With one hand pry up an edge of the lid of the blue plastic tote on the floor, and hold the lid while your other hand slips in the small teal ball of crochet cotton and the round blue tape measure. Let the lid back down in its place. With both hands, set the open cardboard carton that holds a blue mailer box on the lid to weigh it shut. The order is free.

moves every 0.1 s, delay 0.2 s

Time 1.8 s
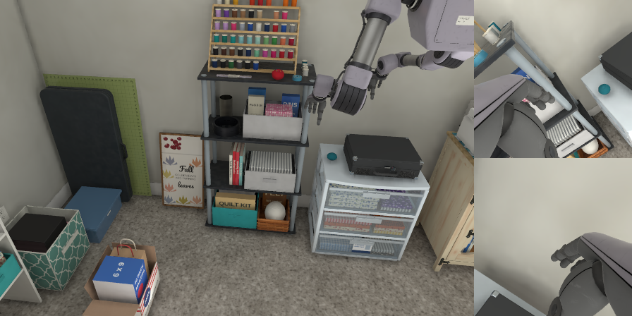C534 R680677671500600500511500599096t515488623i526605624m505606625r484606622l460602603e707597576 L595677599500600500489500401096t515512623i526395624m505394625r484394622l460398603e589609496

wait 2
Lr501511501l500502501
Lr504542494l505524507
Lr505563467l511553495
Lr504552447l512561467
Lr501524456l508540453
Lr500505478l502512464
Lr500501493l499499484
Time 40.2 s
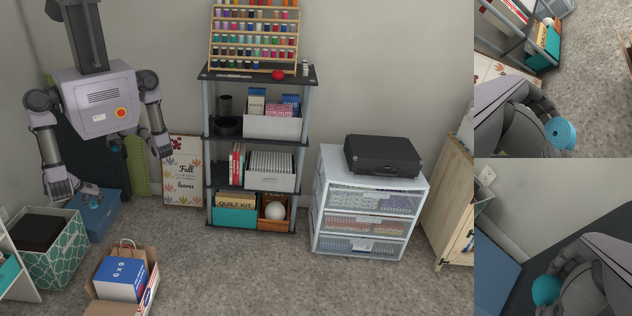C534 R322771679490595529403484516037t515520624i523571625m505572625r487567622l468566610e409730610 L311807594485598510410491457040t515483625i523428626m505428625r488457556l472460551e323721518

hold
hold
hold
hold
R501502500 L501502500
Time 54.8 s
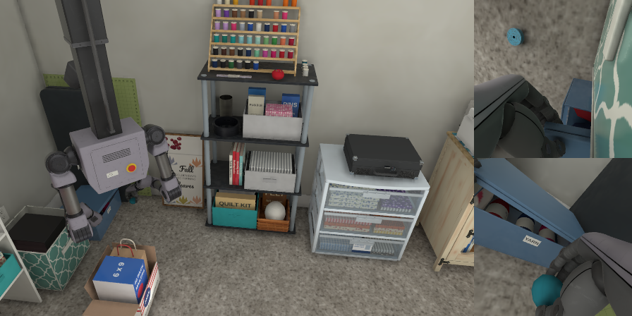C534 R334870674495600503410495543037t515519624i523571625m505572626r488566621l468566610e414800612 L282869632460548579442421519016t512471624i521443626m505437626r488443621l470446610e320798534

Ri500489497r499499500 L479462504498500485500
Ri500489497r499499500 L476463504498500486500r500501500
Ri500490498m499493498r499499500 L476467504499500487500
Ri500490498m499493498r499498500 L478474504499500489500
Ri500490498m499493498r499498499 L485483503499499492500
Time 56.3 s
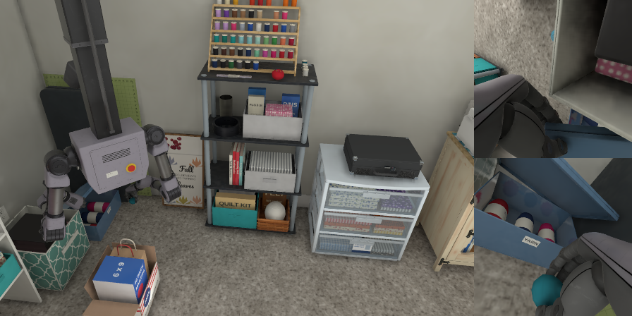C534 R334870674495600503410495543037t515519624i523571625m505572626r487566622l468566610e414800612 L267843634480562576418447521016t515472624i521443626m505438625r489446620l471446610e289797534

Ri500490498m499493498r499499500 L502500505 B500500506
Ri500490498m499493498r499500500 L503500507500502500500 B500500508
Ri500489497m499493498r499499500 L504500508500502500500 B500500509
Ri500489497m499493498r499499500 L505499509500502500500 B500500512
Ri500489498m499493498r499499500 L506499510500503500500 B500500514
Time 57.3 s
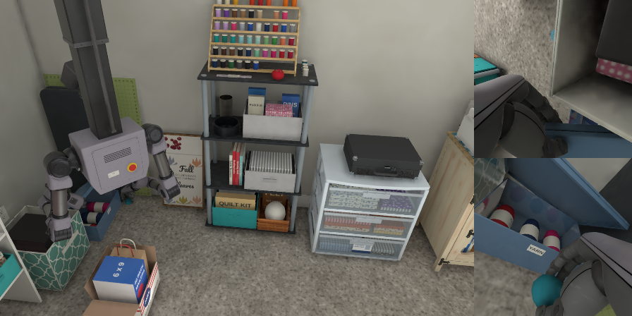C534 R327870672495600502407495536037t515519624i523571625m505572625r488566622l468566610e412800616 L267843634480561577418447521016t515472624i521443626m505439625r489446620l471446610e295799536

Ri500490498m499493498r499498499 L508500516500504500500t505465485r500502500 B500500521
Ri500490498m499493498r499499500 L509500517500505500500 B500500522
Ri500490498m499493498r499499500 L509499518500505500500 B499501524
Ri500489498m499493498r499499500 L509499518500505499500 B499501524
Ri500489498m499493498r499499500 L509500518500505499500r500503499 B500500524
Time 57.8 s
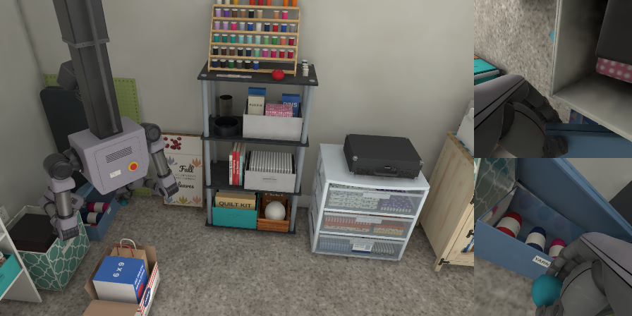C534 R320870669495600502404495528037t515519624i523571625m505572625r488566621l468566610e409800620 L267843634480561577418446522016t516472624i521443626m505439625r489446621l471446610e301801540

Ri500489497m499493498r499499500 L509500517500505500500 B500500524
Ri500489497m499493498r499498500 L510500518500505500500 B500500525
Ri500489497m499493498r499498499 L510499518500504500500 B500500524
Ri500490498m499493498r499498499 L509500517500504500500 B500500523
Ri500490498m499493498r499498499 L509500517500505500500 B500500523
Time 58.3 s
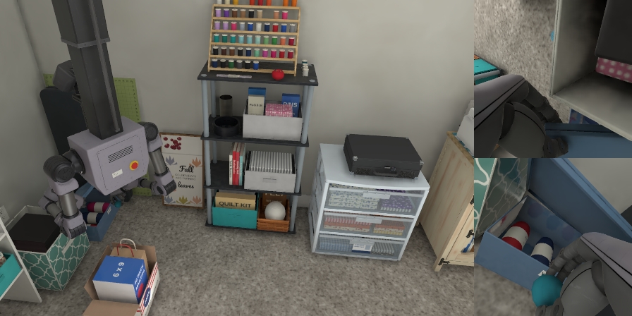C534 R312870665495600501402495520037t515519624i523571625m505572625r488566622l468566610e405800624 L267843634481561577418447522016t516472624i521443626m505439625r489447621l471446610e307802545

Ri500490498m499493498r499499500 L509500517500505500500 B500500522
Ri500489497m499493498r499499500 L508499516500504500500 B500500521
Ri500489497m499493498r499499500 L508500515500503499500 B500500520
Ri500489497m499493498r499499500 L508500515500504499500 B500500519
Ri500490498m499493498r499499500 L507500514500504500500 B500501517
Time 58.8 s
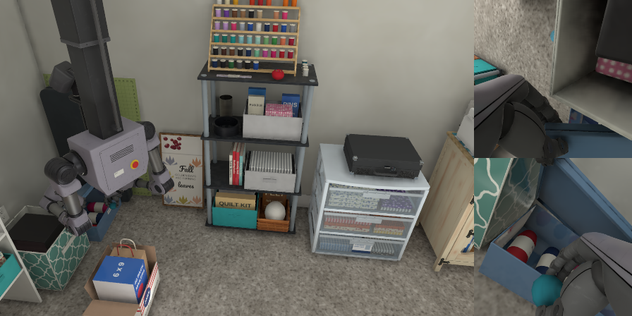C534 R305870661495600501401495511037t515519624i523571625m505572625r487566621l468566610e401800628 L267843634480561577418447522016t516472624i521443626m505439625r489447621l471446610e312801549

Ri500490498m499493498r499498500 L506499513500503500500 B500501516
Ri500490498m499493498r499498499 L506500512500502500500 B500500515
Ri500489498m499493498r499498499 L505500510500502500500 B500500512
Ri500489498m499493498r499498499 L505500509500502500500t503465485r500503499 B500500510
Ri500489497m499493498r499499500 L504500508 B500500508
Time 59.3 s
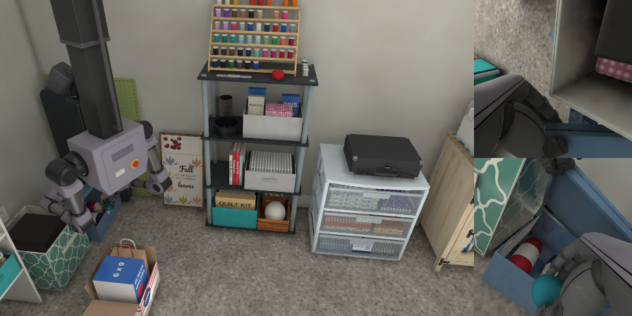C534 R299870657495600501400495505037t515519624i523571625m505572625r488566621l468566610e398800631 L267843634480561576418447521016t516472624i521443626m505439625r489447621l471446610e315801552

Ri500489497m499493498r499499500 L502500507500501499500 B500500507
Ri500489497m499493498r499499500 L501500506 B500500505
Ri500490498m499493498r499499500 L501500504500501500500
Ri500490498m499493498r499499500
Ri500490498m499493498r499499500
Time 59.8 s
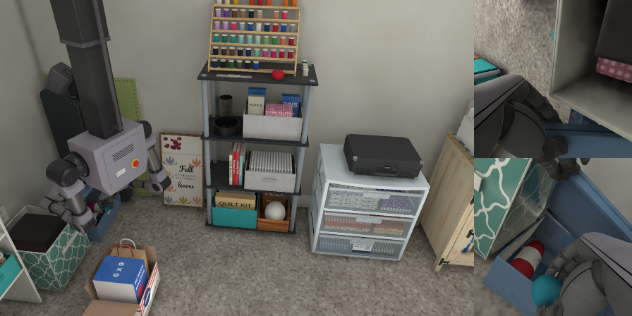C534 R297870656495600500400495503037t515519624i523571625m505572625r487566621l468566610e396800632 L267843634480561576418447521016t516472624i521443626m505439625r489447621l471446610e316800553

Ri500489497m499493498r499498499
Ri500489497m499493498r499498499
Ri500489497m499493498r499498500
Ri500490498m499493498r499499500
Ri500490498m499493498r499499500
Ri500490498m499493498r499498499
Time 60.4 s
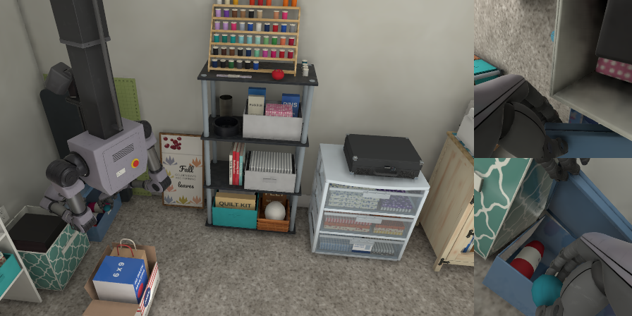C534 R298870656495600500400495503037t515519624i523571625m505572625r488566621l468566610e396800632 L267843634481561577418447522015t516472624i521443626m505439625r489447621l471446610e316800553

Ri500489498m499493498r499498499
Ri500489498m499493498r499499500
R494503504i500489497m499493498r499499500 L500500502t502466486i498521491r500504498
R484509507500501500500i500489497m499493498r499499500
R472515510i500489497m499493498r499498500
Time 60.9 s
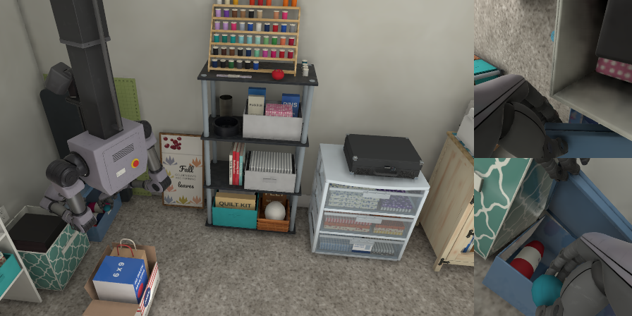C534 R297870656495600500400495503037t515519624i523571625m505572625r487566621l468566610e396800632 L267843634481561577418447522015t516472624i521443626m505439625r489447621l471446610e316800553

R461518511i500490498m499493498r499498500 L499499502
R456520511i500490498m499493498r499498499
R459521509i500490498m499493498r499498499
R468525506i500489497m499493498r499498499
R478530503i500489497m499493498r499499500
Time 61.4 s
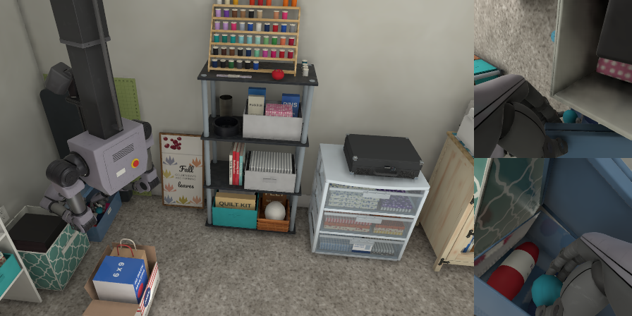C534 R279879660495600500400495503037t515519624i523571625m505572625r488566621l468566610e378802636 L267843634481561576418447522015t515472624i521443626m505439625r489447620l471446610e316800553

R487532502i500489497m499493498r499499500
R493529502i500490498m499493498r499499500
R497525502i500490498m499493498r499499500
R500520502i500490498m499493498r499498500
R502515501t501510499i500495499m499496499r499499500
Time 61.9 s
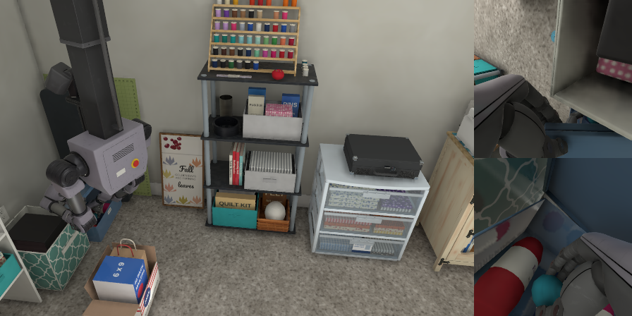C534 R270895661495600500400495503037t515519624i523571625m505572625r487566621l468566610e356799642 L267843634481561577418447522015t515472624i521443626m505439625r489447620l471446610e316800553

R502509501t500499500i500499500m500499500r500500499
R501505502i500501500m500501500r500501500l500501500
Rr500502500
R501500502t500501500i500501500m500501500l500502500
Rt500501500i500501500m500501500r500502500l500502500
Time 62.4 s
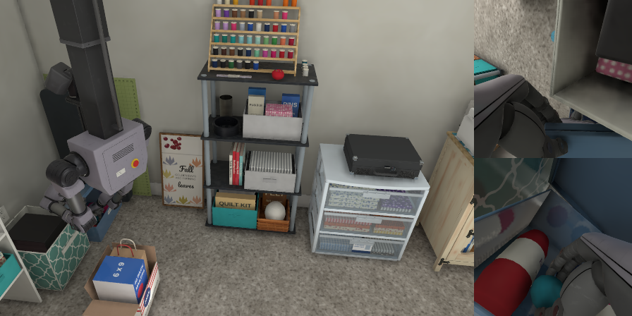C534 R270901661495600500400495503041t515516624i523572625m505573625r487567621l468567610e346795643 L267843634481561577418447522015t515472624i521443626m505439625r489447620l471446610e316800553

Rt500497500i500505500m500505500r500505500l499505500
Rt500494500i501509500m500509500r499512500l498511500
Rt500490500i501513500m500513500r499516500l497513500
Rt500493500i501509500m500509500r499513500l497512500
R500500502m500504500r499508500
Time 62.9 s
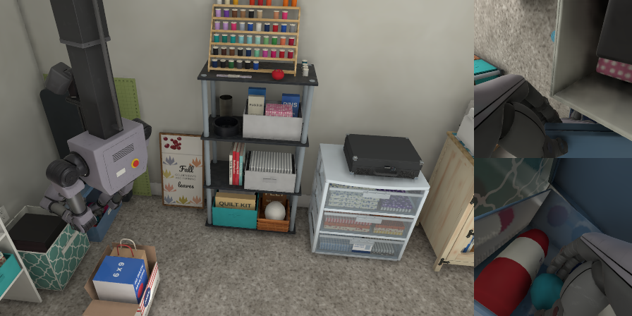C534 R270901661495600500400495503053t515512625i523580626m505581625r487576622l466575610e346795643 L267843634481561577418447522015t515472624i521443626m505439625r489447620l471446610e316800553

R500500503l499504500
Rm500499500l499502500
Rt500501500
hold
hold
R499491502
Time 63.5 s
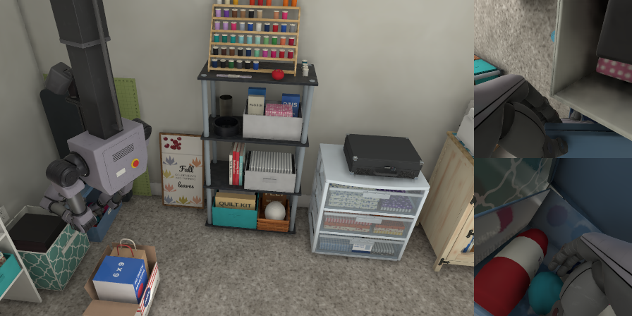C534 R270901661495600500400495503065t515507624i524587625m505587625r486586622l464586610e346795643 L267843634481561577418447522015t515472624i521443626m505439625r489447620l471446610e316800553

R499484502
R503483502
R505479500
R510470500
R517464499500499500500
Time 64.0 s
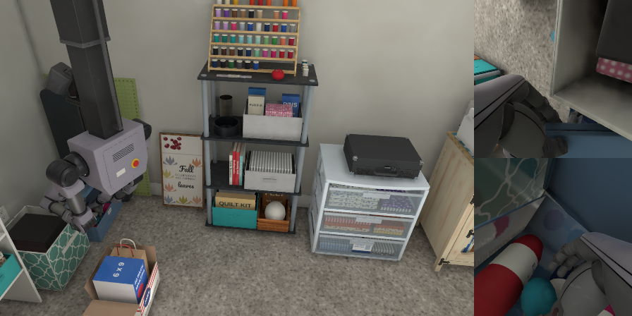C534 R270894662495600501400495503064t515507624i524587625m505586625r486586622l464586610e354798643 L267843634481561577418447522015t515472624i521443626m505439625r489448620l471446610e316800553

R529466496502493499500
R539472491503485499500
R544481486505479499500
R543488481507475498500
R542492478508472497500
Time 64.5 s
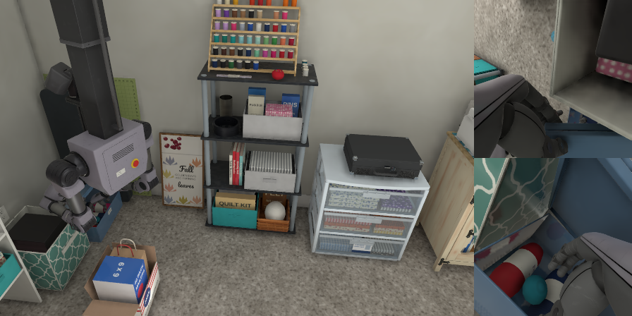C534 R284878659495600505401496489064t515507624i524587625m505586625r486586622l464586610e377802637 L267843634481561577418447522015t515472624i521443626m505439625r489448620l471446610e316800553

R539495476507472497500
R537501475507472496500
R535509473507473495500
R531520471505476493500 Lt501466486m500511495
R527529469502478491500
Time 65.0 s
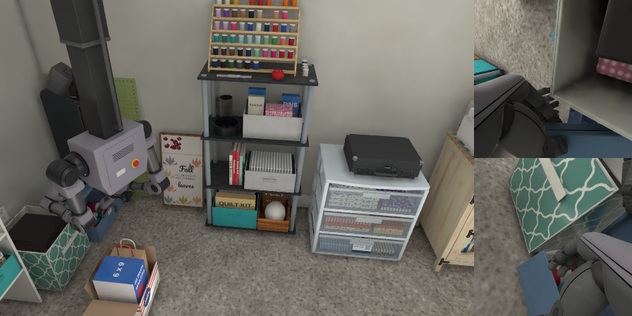C534 R304875648496599516416505447064t515507624i524587625m505586625r486586622l464586610e395800630 L267843634481561577418447522015t515472624i521443626m505439625r489448620l471446610e316800553

R522534466499482492500
R519534464496485494500
R519532462492488496500
R519529461490490498500
R520524462488492501500
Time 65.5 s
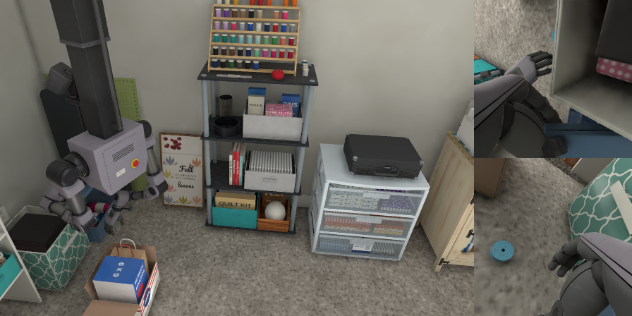C534 R319892627502599516445515418064t515507624i524587625m505586625r486586622l464586610e394800621 L267843634481561577418447522015t515471624i521443626m505439625r489448620l471446610e316800553

R520520463487494503500
R519515471489496503500
R514509481492498503500
R507504492
hold
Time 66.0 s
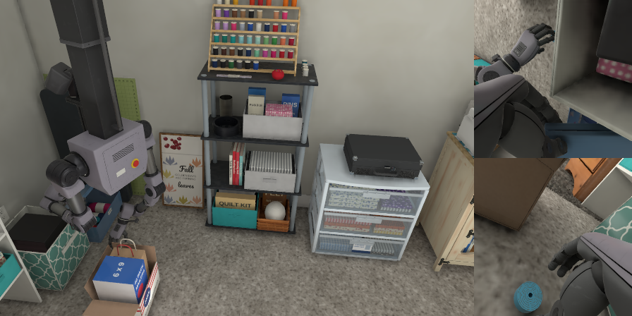C534 R329903608498600496455496411064t515507624i524587625m505586625r486586622l464586610e391800619 L267843634481561576418447522015t515471624i521443626m505439625r489448620l471446610e316800553

hold
hold
hold
R498512501
R496523499
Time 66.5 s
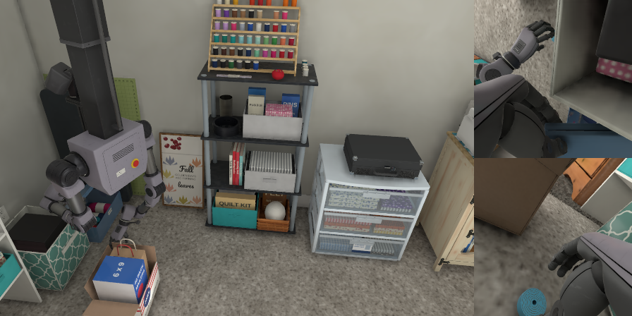C534 R330904606497600494455493411064t515507624i524587625m505586625r486586622l464586610e391800619 L267843634481561577418447522015t515471624i521443626m505439625r489448620l471446610e316800553

R495526499
R496523500
R498519501
R501515501t500501500i500499500m500498500r500498500
R502510501t500505500i500495500m500495500r500495500l501496500
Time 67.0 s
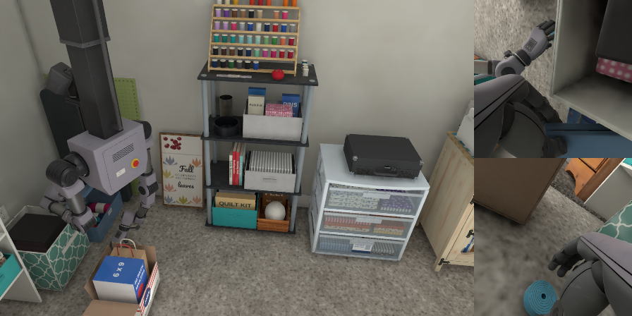C534 R328915605497600494455493411064t515507624i524587625m505586625r486586622l464586610e379801624 L267843634481561576418447522015t515471624i521443626m505439625r489448620l471446610e316800553

R501505502m500495500
R500502502i500495500m500495500r500495500
Rt500504500i500495500m500495500r500495500l500498499
Rt500504500i500495500m500495500r500495500l501497500
Rt500504500i500495500m500495500r500495500l501497500
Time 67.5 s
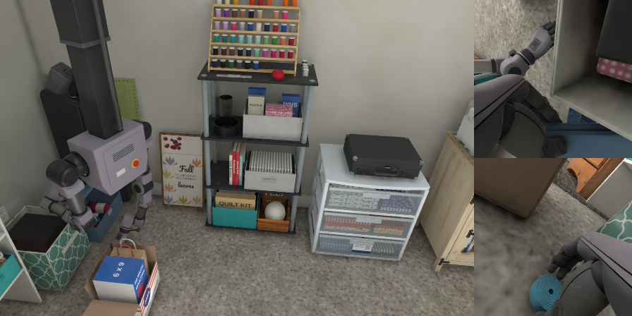C534 R328919605497600494455493411054t515512624i524581625m505581625r486581622l465582610e372802628 L267843634481561576418447522015t515471624i521443626m505439625r489448620l471446610e316800553

Rt500504500i500495500m500495500r500495500l501495500
Rt500504500i500495500m500495500r500495500l501497500
Rt500499500i500495500m500499500r500495500l501497500
Rt500501500i500499500m500499500r500495500l501496500
Rt501509499i500497499m500498499l502493500
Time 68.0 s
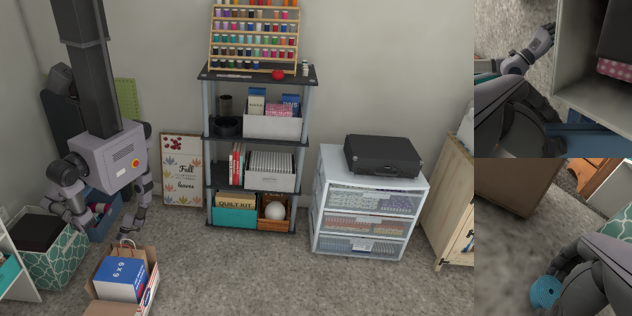C534 R328918605497600494455493411044t515516625i523575626m505575626r487574622l466577610e372802628 L267843634481561577418447522015t515471624i521443626m505439625r489448620l471446610e316800553

Rt501518497i500494499m500495499
Rt502522496i499490498m500494498
R500498502t501520496
R500489502t501517497i499489498m500492498r500498500l500498500
R500480501t501513498i499491499
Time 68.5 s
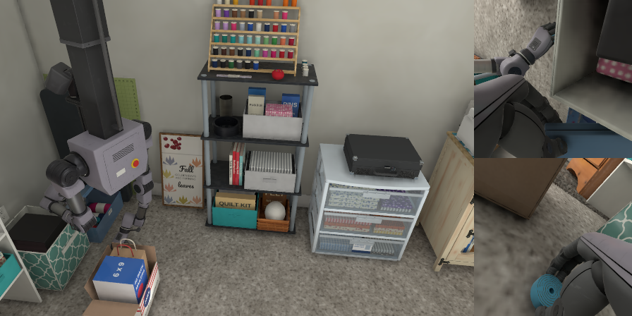C534 R328918605497600494455494411041t515519624i523574625m505575626r487569622l467569610e372802628 L267843634481561577418447522015t515471624i521443626m505439625r489448620l471446610e316800553

R501477501
R502480502t502516497i499490498
R501488502t502519496i499489497
Rt502520496
Rt502514498i499492499m500494499
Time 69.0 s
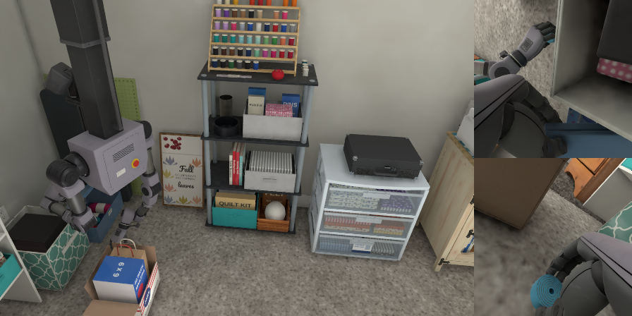C534 R329909605497600494455494411040t515518624i523573626m505574625r487567622l468568610e384801621 L267843634481561576418447522015t515471624i521443626m505439625r489448620l471446610e316800553

hold
hold
Ri499491498m500493498
hold
R499500501
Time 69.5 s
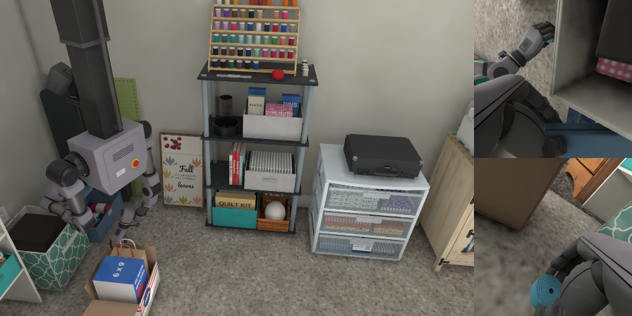C534 R329909605497600494455494411041t515518625i523573626m505574626r487567622l468568610e385801621 L267843634481561577418447522015t515471624i521443626m505439625r489448620l471446610e316800553

hold
hold
hold
hold
R496494513500506498500
R491487526500512496500
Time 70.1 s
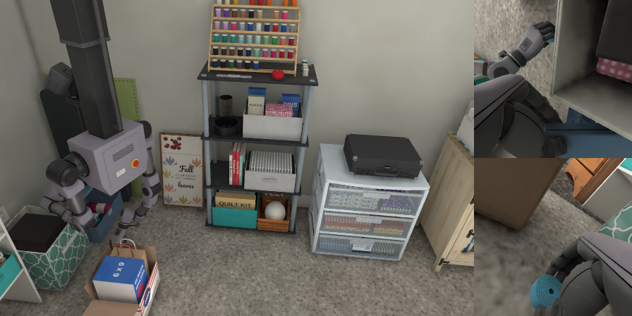C534 R328909605497600494455494411041t515517625i523573625m505574626r487567622l468568610e385801621 L267843634481561577418447522015t515471624i521443626m505439625r489448620l471446610e316800553

R487479536500517495500
R485472539499521495500t500515497
R484467538499521498500
R483465535499520501500t501517496
R482462533498519503500t502519496i499490498m500493498
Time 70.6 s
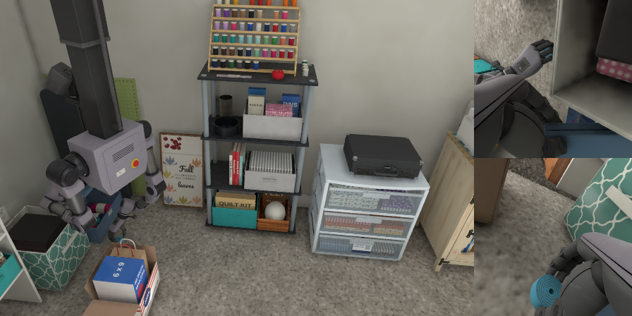C534 R322898620503600493432497427041t515517625i523573625m505574626r487567622l468568610e391800623 L267843634481561576418447522015t515471624i521443626m505439625r489448620l471446610e316800553

R480461532498518505500t502521496i499489498m500492498
R477465532499517506500
R474470533500517506500
R470479537500518504500
R467488539501518501500
